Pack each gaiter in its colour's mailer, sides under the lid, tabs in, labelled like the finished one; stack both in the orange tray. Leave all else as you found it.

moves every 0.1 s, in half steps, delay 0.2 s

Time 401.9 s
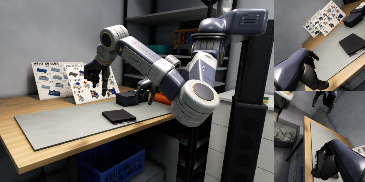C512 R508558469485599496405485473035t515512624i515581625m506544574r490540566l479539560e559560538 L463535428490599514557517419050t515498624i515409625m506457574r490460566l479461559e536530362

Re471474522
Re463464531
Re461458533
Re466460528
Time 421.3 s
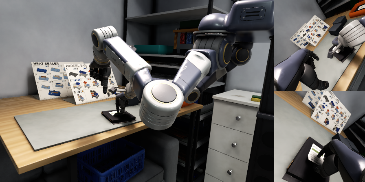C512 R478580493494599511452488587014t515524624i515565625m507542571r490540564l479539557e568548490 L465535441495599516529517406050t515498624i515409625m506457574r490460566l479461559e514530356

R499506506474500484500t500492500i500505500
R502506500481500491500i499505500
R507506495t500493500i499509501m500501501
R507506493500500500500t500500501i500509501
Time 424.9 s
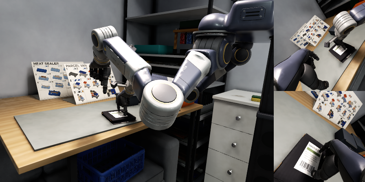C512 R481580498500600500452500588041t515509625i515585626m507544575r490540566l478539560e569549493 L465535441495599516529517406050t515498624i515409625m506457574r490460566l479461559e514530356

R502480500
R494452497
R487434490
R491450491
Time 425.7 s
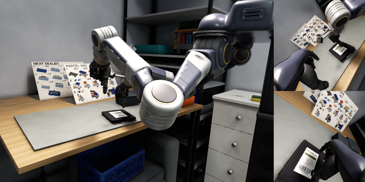C512 R479569497500600500452500588041t515508625i515585626m507544575r490540566l478539560e564544493 L465535441495599516529517406050t515498624i515409625m506457574r490460566l479461559e514530356

hold
Rt500499500i500501500
Rt500491500i501510498m499502507r500500502
Rt499477497i502524494m498519530r499503520l501498509
Rt499467491i505534488m497557540r496536546l498515537
Rt501467486i505531486m498580525r495575541l493555543
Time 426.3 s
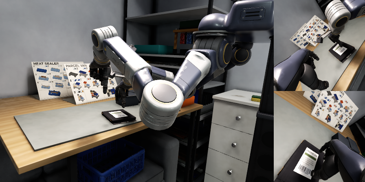C512 R479569497500600500452500588049t515504625i515591625m506545579r490540568l478539560e564544493 L465535441495599516529517406050t515498624i515409625m506457574r490460566l479461559e514530356

Rt503479487m500564505r497581519l488582517
Rt500489490r501557493l490570489
Rt499494493i501505495m500511495l498533482
Ri501504497m500506497r502510494l502509492
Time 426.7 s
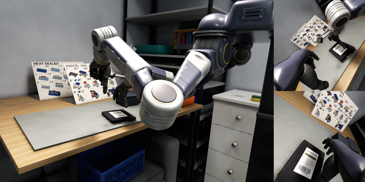C512 R479569497500600500452500588096t517468611i520626610m504622612r485615613l470603602e564544493 L465535441495599516529517406050t515498624i515409625m506457574r490460566l479461559e514530356

R502500500500494500500l502505494
R502504498500480500500
R502508500500468500500
R502508500500462500500
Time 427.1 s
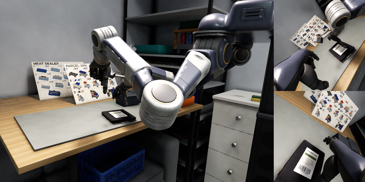C512 R478569497500600500448500586096t515464606i521630607m504630608r488631605l470623586e565545494 L465535441495599516529517406050t515498624i515409625m506457574r490460566l479461559e514530356

R500506498500462502500
R500508498500462502500
R500508500500462500500
R500508500500464500500
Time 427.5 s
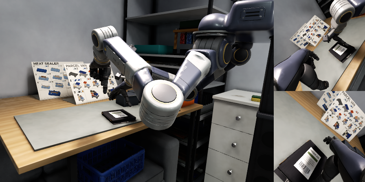C512 R478570497500600500427500568096t515464606i521630607m504630608r488631605l469625584e570550498 L465535441495599516529517406050t515498624i515409625m506457574r490460566l479461559e514530356

R502508500500464500500
R502508498500464500500
R500508500500464502500
R500508500500462502500
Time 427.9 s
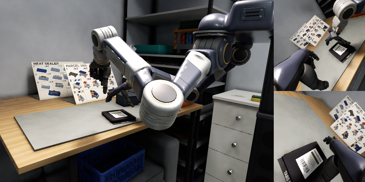C512 R478572497500600500410500544096t515464606i521630607m504630608r488631605l469625584e573552502 L465535441495599516529517406050t515498624i515409625m506457574r490460566l479461559e514530356

R500506500500462500500
R502508500500464500500
R502508498500464500500
R500508500500464500500
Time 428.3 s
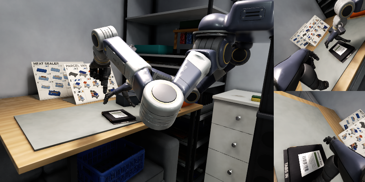C512 R477573496500600501401500517096t515464606i521630607m504630608r488631605l469625584e575553505 L465535441495599516529517406050t515498624i515409625m506457574r490460566l479461559e514530356

R500508500498464500500
R500508500498462502500
R502506500500462502500
R502506498500464500500
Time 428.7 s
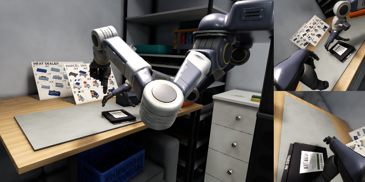C512 R477575496500600500401500489096t515464606i521630607m504630608r488631605l469625584e575552508 L465535441495599516529517406050t515498624i515409625m506457574r490460566l479461559e514530356

R500508500500464500500
R500508500500462500500
R502506500500468500500
R502504500
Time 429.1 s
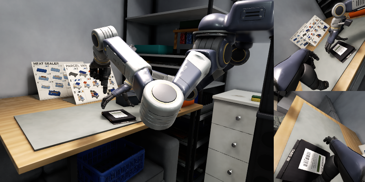C512 R476577496500600500408500461096t515464606i521630607m504630608r488631605l469625584e572549510 L465535441495599516529517406050t515498624i515409625m506457574r490460566l479461559e514530356

R502502498500496502500
hold
R504500501
hold
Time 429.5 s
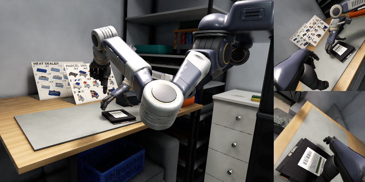C512 R476577496500600500413500451096t515464606i521630607m504630608r488631605l469625584e572548510 L465535441495599516529517406050t515498624i515409625m506457574r490460566l479461559e514530356

hold
R504502503
hold
hold
R504500501
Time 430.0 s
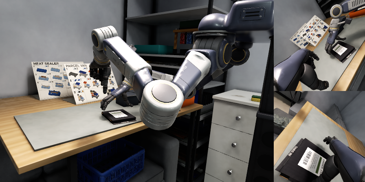C512 R476577496500600500413500451096t515464606i521630607m504630608r488631605l469625584e572548510 L465535441495599516529517406050t515498624i515409625m506457574r490460566l479461559e514530356

hold
R504502501
R504512499
R504526499500500498500
R504534499
R504534499
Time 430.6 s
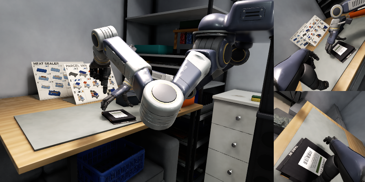C512 R477579496500600500413500451096t515464606i521630607m504630608r488631605l469625584e573549510 L465535441495599516529517406050t515498624i515409625m506457574r490460566l479461559e514530356

R504528499
R504520501
R504516501
R502514500
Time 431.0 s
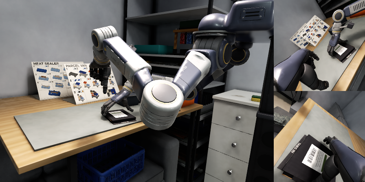C512 R477585496501600500413501451096t515464606i521630607m504630608r488631605l469625584e574550509 L465535441495599516529517406050t515498624i515409625m506457574r490460566l479461559e514530356

R502508500
hold
Rt500502502i500496503m500498502r500497503l501499502
Rt500509508i500488509m500489509r500488509l502492509
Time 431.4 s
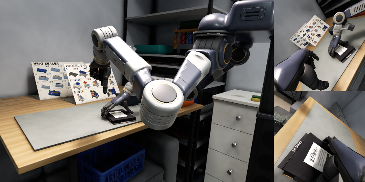C512 R477588496501600500413501451096t515464606i521630607m504630608r488631605l469625584e574551509 L465535441495599516529517406050t515498624i515409625m506457574r490460566l479461559e514530356

Rt500512510i500487510m500488510r500487510l502491510
Rt500509507m500488509r500488509l502491509
Rt500504502i500499499m500502497r499500500l501498502
Rt500502500m500503496r500501499
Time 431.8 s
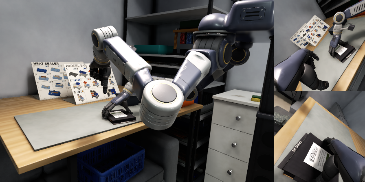C512 R477587496500600500413500451096t515468611i521622614m504621617r488621613l471617592e574551509 L465535441495599516529517406050t515498624i515409625m506457574r490460566l479461559e514530356

Rt500505502i499496501m500499499r500499500l500499501
Rt500506504i499497503r500498501l500497503
hold
Ri500497502
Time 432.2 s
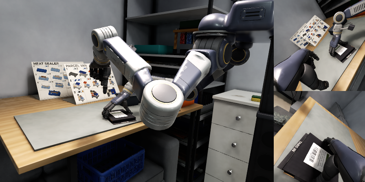C512 R477587496501600500413501451096t515469611i521621613m504622615r488621613l472615594e574551509 L465535441495599516529517406050t515498624i515409625m506457574r490460566l479461559e514530356

R502504500r500498501
R502502500t499504502i500496502m500497501l500499501
Rt499504502i500495503m500497502r500497501
hold
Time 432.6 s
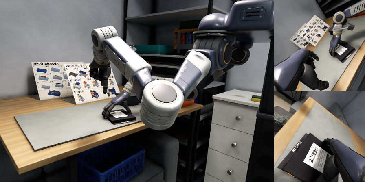C512 R477587496501600500413501451096t515472614i521621614m504621616r488620613l472613596e574550509 L465535441495599516529517406050t515498624i515409625m506457574r490460566l479461559e514530356

R502500500500500502500t499504502i500494503m500496502r500497502
Rt499505503
hold
R502500500t498506503i500493503m500495501r500495502
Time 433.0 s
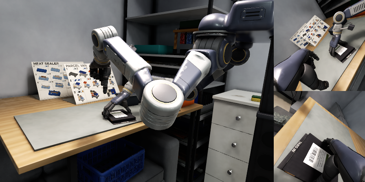C512 R477587496500600500413500451096t515473614i521621615m504620617r488620614l472612597e574551509 L465535441495599516529517406050t515498624i515409625m506457574r490460566l479461559e514530356

R502500500500500502500
Rt498507503r500494503
Rt498508504i500493504m500495502r500495502
hold
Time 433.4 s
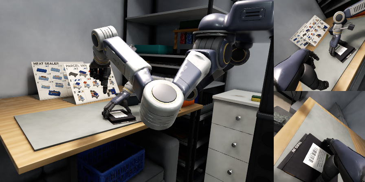C512 R477587496500600500413500451096t515474615i521620615m504619617r487619614l472612597e574551509 L465535441495599516529517406050t515498624i515409625m506457574r490460566l479461559e514530356

Rt498509504i500491504m500494502r500494503
hold
R502500500t498511504i500490504r500493503
hold
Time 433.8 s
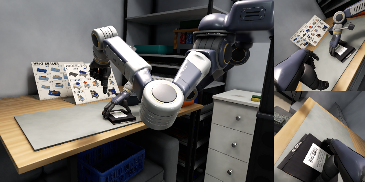C512 R477587496500600500413500451096t515474615i521619615m504619617r487618615l472612597e574551509 L465535441495599516529517406050t515498624i515409625m506457574r490460566l479461559e514530356

R502500500t498512505m500494502r501492503
R502498498
Rt497511504
R502496500
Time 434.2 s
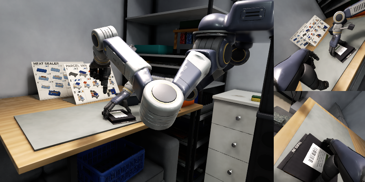C512 R477586496500600500413500451096t515475616i521619615m504618618r488618615l472612597e574551509 L465535441495599516529517406050t515498624i515409625m506457574r490460566l479461559e514530356

R502494500
R502492500t496509504m501493502r500491503
R504490501
R504488501
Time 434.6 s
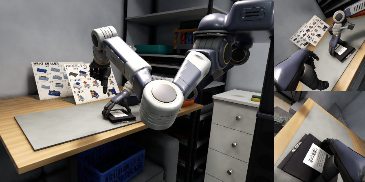C512 R477585495499600500413499451096t515475616i521619615m504618618r488618615l472612597e574550509 L465535441495599516529517406050t515498624i515409625m506457574r490460566l479461559e514530356

R502482500
R502474500
R502470500
R504470501
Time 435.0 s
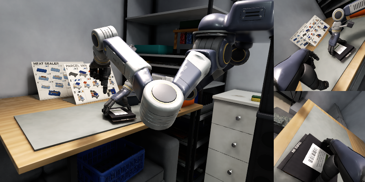C512 R477581495499600500413499451096t515474616i521619616m504618618r487617615l472612597e573550510 L465535441495599516529517406050t515498624i515409625m506457574r490460566l479461559e514530356

R504480501
hold
hold
hold
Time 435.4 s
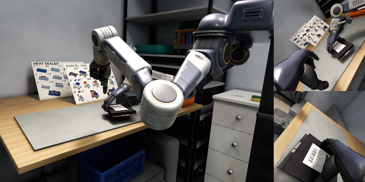C512 R477577495499600500413499451096t514474616i521619616m504618618r487617615l472612597e572549510 L465535441495599516529517406050t515498624i515409625m506457574r490460566l479461559e514530356

R502500500
hold
R502500500t498509504r501491504
hold
R502500498
Rt501521507i500487506m500494503r500498501
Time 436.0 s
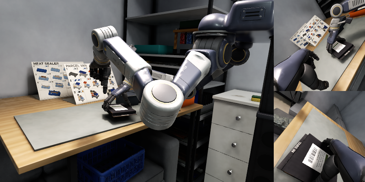C512 R476576495499600500413499451096t514475617i521617617m504616618r488615617l472612597e572548510 L465535441495599516529517406050t515498624i515409625m506457574r490460566l479461559e514530356

Rt503517505m499497502r499502500
Rt502491496i500507498m499503501r499505498
Rt500488496i500509497
Rt500486495i500509496m500506498r500505497l500502498
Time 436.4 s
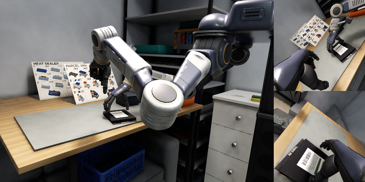C512 R476576495499600500413499451096t515493623i521607622m504611621r487612618l472612597e572548510 L465535441495599516529517406050t515498624i515409625m506457574r490460566l479461559e514530356

R504502501500502500500t500489494i500512492m500511492r500508494l499509491
R504504501t499483488i500514490m500511491r501512491l497513487
R504506501500502500500t498487490i500513490m500510492
R506506501500502500500t500493493m500508493r500509493l498507492
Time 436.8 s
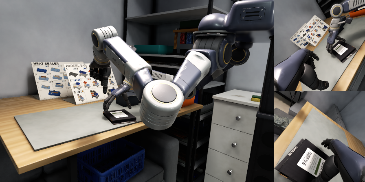C512 R477577495499600500413499451096t515472614i521623613m504622615r487621612l471618591e572549510 L465535441495599516529517406050t515498624i515409625m506457574r490460566l479461559e514530356

R506504501500504500500t501498497r500506495
R506504501
R506504499500502498500
R506506499500502498500
